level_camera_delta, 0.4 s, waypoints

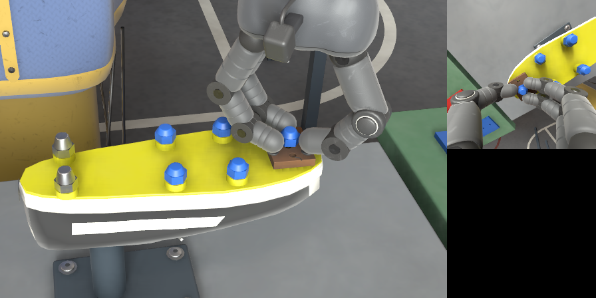R 76 396 520, 0 100 0, -91 0 42, 9, tips 0 -19 159, 15 13 160, -15 13 161. Camera 568, 2 61 79, 100 -4 0

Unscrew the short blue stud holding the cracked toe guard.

R500500500500500500513t500497500i500508500m500512500
